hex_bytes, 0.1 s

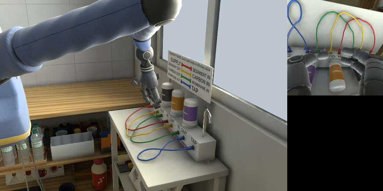R 45 460 1188, 16 97 19, -37 -12 92, 32, tips 0 -28 158, 15 27 160, -15 27 160. Base. Camera 641, 0 33 94, 100 0 0

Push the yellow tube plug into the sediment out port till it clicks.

88182073381379D801CA1800800800800800800800800800800800800
